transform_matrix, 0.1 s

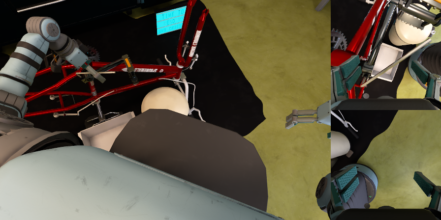R 429 -354 629, 0 0 -100, 0 -100 0, 120. L 389 437 624, 19 -18 -96, -43 -90 9, 112. Camera 78 22 1192, 40 15 -90, 35 -94 0
right matrix: 1.000 0.000 0.000 0.429 0.000 -1.000 -0.001 -0.354 0.000 0.001 -1.000 0.629; gripper: 0.120
left matrix: 0.883 -0.430 0.191 0.389 -0.398 -0.899 -0.184 0.437 0.250 0.087 -0.964 0.624; gripper: 0.112

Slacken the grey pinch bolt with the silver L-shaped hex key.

right matrix: 1.000 0.000 0.000 0.429 0.000 -1.000 0.000 -0.353 0.000 0.000 -1.000 0.629
left matrix: 0.966 -0.177 0.188 0.393 -0.141 -0.972 -0.190 0.427 0.216 0.157 -0.964 0.620; gripper: 0.120
